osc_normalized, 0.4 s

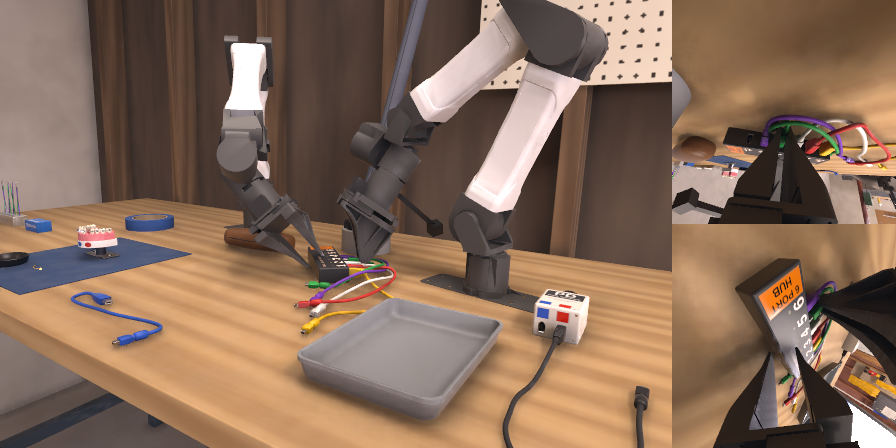R 190 50 27, -26 66 -71, -58 48 66, 28. L 109 97 18, 45 -29 -84, 55 84 0, 8. Camera 702 633 226, -69 -71 -18, -72 69 2

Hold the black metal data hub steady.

[0.000, 0.000, 0.000, 0.007, 0.003, 0.001, 0.28, 0.023, -0.015, -0.006, 0.003, -0.024, -0.015, 1.00]
